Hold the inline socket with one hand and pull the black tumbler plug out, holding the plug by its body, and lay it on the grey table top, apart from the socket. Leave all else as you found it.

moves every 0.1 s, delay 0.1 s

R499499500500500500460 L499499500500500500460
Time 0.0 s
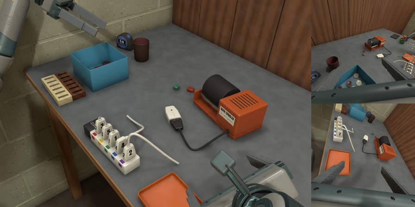C538 R533619343496563578586463534128e486600226 L457601475586549484496475403128e364630440

R497497506500500501460 L505501495502504501460
R495494516500501503460 L514503487505509503460e499490513
R491491530501501505470 L528507476509517505480e505482520
R488489543501501507500 L540510466512524508500e518475522
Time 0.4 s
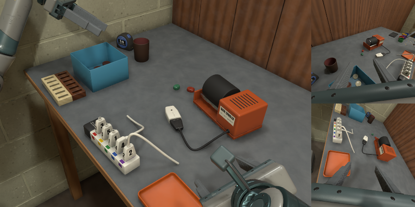C538 R533619346495563578587465534069e487600227 L460602473584551481492478403068e365630441

R486489552501502509500 L548513458514529509500e532468521
R486491557501502510500 L552514455516531510500e536461523
R485494559502502510500 L552515455517532510500
R484498560502502510500 L551517456517532510500
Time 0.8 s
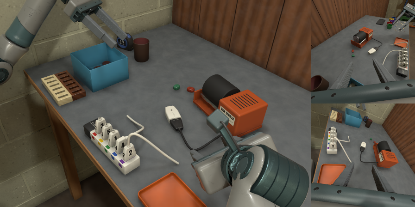C538 R529616362491561578591473532062e493603239 L475606460570563466463490407068e372621448

R484502560502502510500 L550518456517533510500
R484506560502502510500 L550520456517533510500
R484510559502502510500 L549522457517533510500e567452486
R484515557502503510500 L548525458517532510500
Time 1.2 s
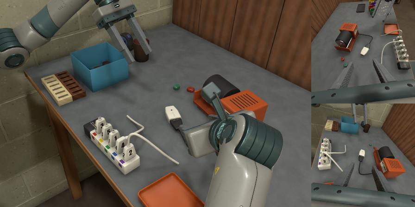C538 R525617381485559580594483530062e497609255 L492612446548577457433500426068e388606451

R484520555502503510500 L546530459517532510500
R485525552501503510500e491524550 L543535460518532510500
R487528546501502509500 L537539465517530509500
R488530539501502508500 L528540471515527508500
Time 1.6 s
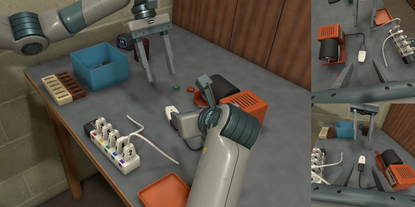C538 R521624399481555581596494527062e497616271 L507623433523588459411502454068e410590443

R491527529 L518537479511520506500
R493523521501501503500 L510531486
R495516513 L504522491504505501500
R496509507
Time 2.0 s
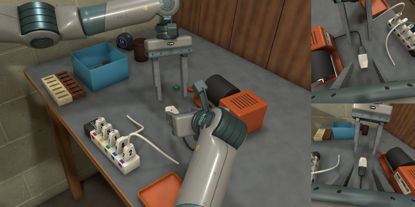C538 R518633408478553582597500526062e493622281 L514635426509594466403499474068e424578431

hold
hold
hold
hold
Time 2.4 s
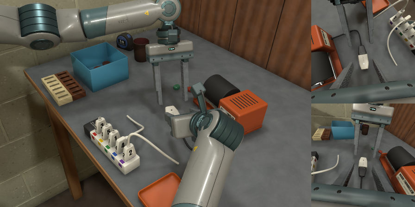C538 R518635409478553582597500525062e492623282 L514637426509594467403500475068e425579429

L498499500
hold
hold
R498497500
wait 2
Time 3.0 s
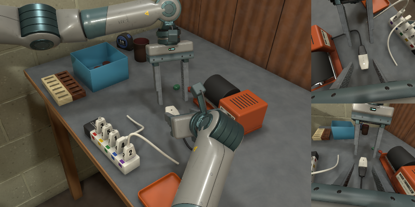C538 R518635409478553582597500525062e492623282 L514637426509594467403500475068e425579429

hold
R498500501 L498500499
R498505505 L498505497
R497512510 L498512495
R496519515499499500500 L498519494500499500500
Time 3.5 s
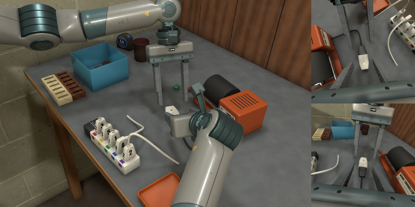C538 R517636410478553582597500525062e492623282 L514638425509594467403500475068e425579429

R495523517 L498523494
R495523516 L499522494
R496520512 L499518495
R496515508 L499513496
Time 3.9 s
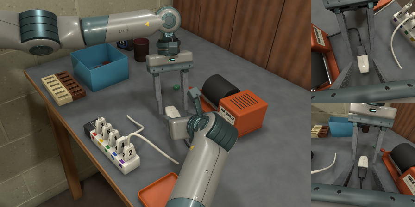C538 R517643415478553582596500526062e491625287 L514645424509594467403500474068e425582428

R497511505 L498510497
hold
R499502502
hold
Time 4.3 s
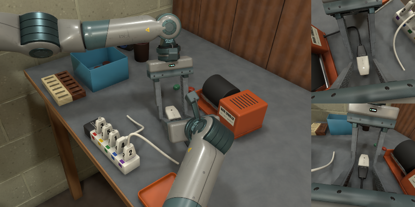C538 R516647417478553581596500526062e489626289 L515648423509594467403500474068e425583426

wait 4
L497498500
L496497500
hold
L496498499
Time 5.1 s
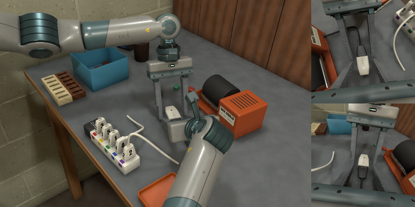C538 R516647417478553582596500526062e489626289 L514648423509594467403500474068e425584426

hold
hold
hold
R498499500500500500460 L498498500499500500460
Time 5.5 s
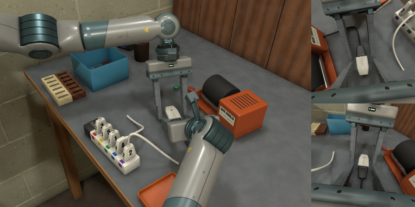C538 R516647417478553582596500526062e489626289 L514648423509594467403500474068e424584427

R498499500500500500460 L498498500500500500460
R498499500500500500460 L498498500500500500460
R500499500500500500490 L497498499500500500490
R499499500500500499490 L497498499500500500490
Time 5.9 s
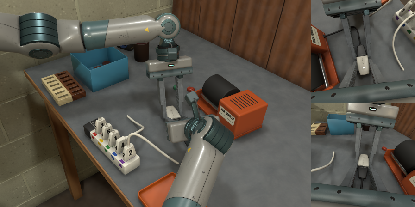C538 R516647417477553581596500526039e489626289 L514648423509594467404500474039e424584427

R499498500500500499490 L497498499500500500490
hold
hold
R500499500
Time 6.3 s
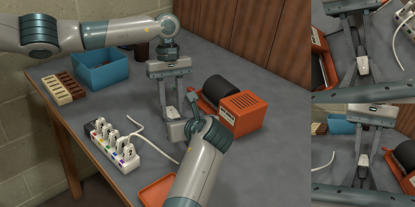C538 R516647417477554581596500527039e489626289 L514648423509594467404500473039e424584427

hold
hold
R500499499501499500510
R500498498501499500507
R500498498501499500500
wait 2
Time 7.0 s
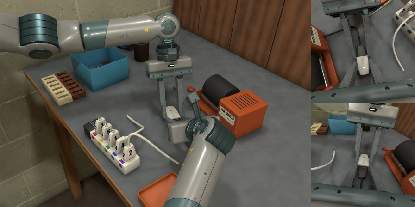C538 R516646416476553582596500528040e490626289 L514648423509594467404500473039e424584427

L498499500
R498499500
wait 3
R498499500500500500460
R498499500500500500460
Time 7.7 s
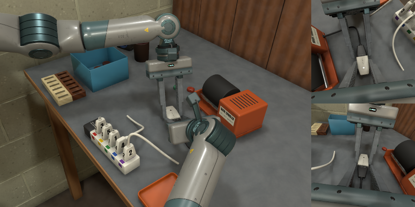C538 R516647416476553582596500528046e489626289 L514648423509594467404500474039e424584427

R498499500500500500460
R498499500
hold
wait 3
R500499496
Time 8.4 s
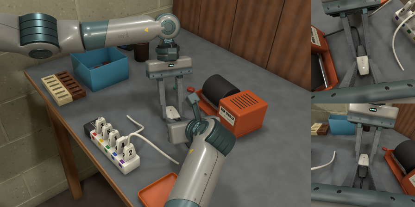C538 R516647416476553582596500528035e489626289 L514648423509594467404500474039e424584427

R501499492
R503499487
R504499484
R504499483 L496498507
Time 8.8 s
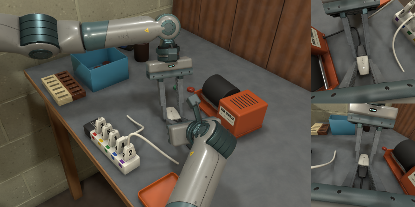C538 R516646415476552582596500528035e489626287 L514648421509594466403500474039e424584426

R503500484 L494499514
R502500485498497499500 L492498523502499500500
R499500487498495499500 L490498530
R493499493499491500500 L491497527
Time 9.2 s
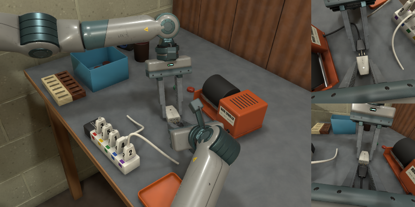C538 R517647410475552582596500529035e489626284 L513648425509594467404500474039e424584427

R489500498500489500500 L492499524
R490501499500490500500 L493500520
R492501499500493500500 L495500514
L496499508
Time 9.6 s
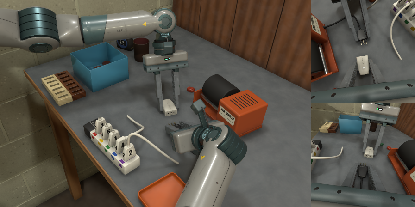C538 R515647409467552578592500539035e491624285 L512648432509594467404500474039e423582430

R497499500500498500500 L497499503
hold
hold
hold
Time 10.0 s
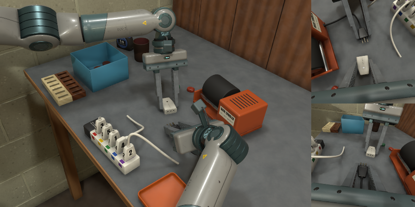C538 R514647409465552578591500541035e492624286 L511648434509594467404500474039e423580431

R499499500500500500513 L498499500500500500515
hold
hold
L497499499
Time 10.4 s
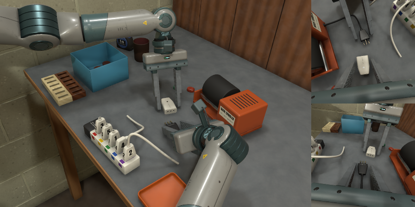C538 R514647409465552578591500541048e492624286 L512648434509594467404500474054e424580430

R499497499 L497497499
R499489499e501500503 L497490499
R500478497 L497479500
R502462491 L496463503e500491506
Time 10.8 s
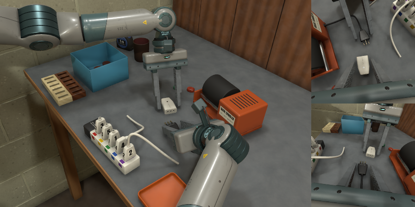C538 R514646409465552578591500541048e492624286 L512647434509594467404500473054e424580430

R505450485 L495450506
R508448480 L495447508
R508454478 L495452509
R506469484 L495468507
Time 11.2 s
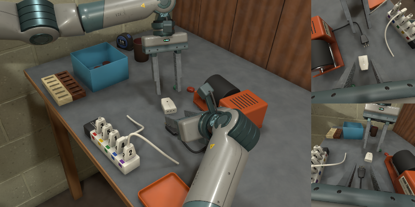C538 R516632405465552578591500541048e496620283 L511633436509594467404500473054e423577434

L496482504
R500493497
hold
hold
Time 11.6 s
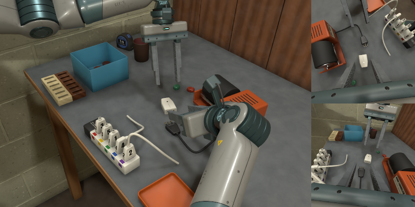C538 R518626402465552578591500541048e498617280 L510627437509594467404500474054e423574436

hold
hold
hold
hold
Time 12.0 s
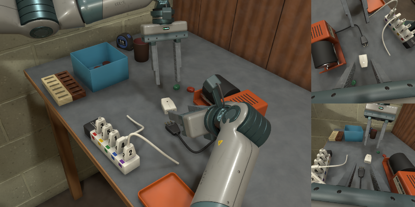C538 R518626401465552578591500541048e498616280 L510627437509594467404500474054e423574436

hold
hold
hold
hold
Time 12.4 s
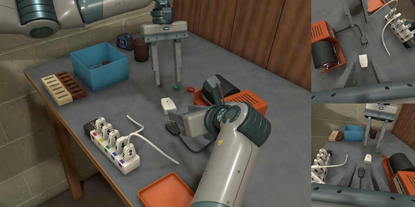C538 R518626401465552578591500541048e498617280 L510627437509594467404500474054e423574436

done
